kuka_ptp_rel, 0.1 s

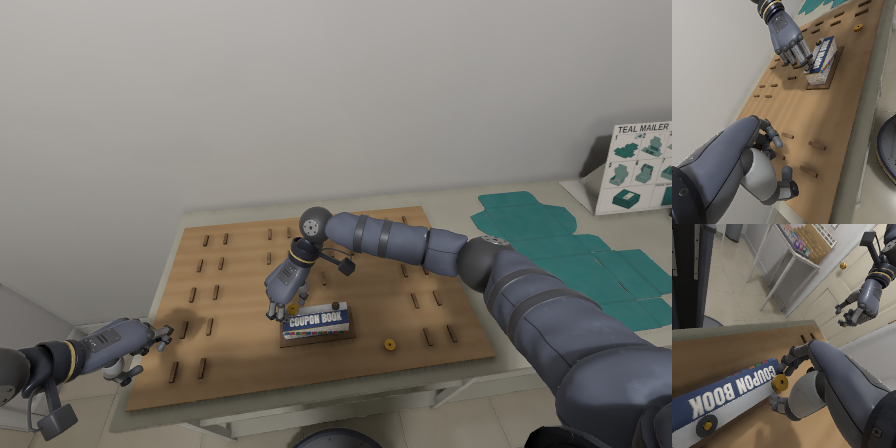R joints 59 15 -79 81 95 -72 -71, 425 50 952, 0 0 -100, -61 79 0, 36, tips 15 21 124, 23 72 125, 7 72 125, -10 41 66, -21 39 60. L joints 68 96 -106 130 65 -24 0, 340 319 986, 0 0 -100, -77 64 0, 18, tips 17 -24 106, 17 -70 108, 6 -44 74, -10 -41 66, -21 -39 60. Torso joints 839. Base. Camera 129 -11 1550, 67 -9 -73, -13 -99 0

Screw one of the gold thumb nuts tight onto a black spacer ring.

R: PTP_REL {A1 1.20, A2 -3.76, A3 -1.17, A4 -5.13, A5 1.21, A6 -6.24, A7 -10.45}
R: GRIP(27.6)
L: PTP_REL {A1 0.01, A2 0.00, A3 -0.01, A4 0.05, A5 -0.12, A6 -0.02, A7 0.11}
L: GRIP(18.1)
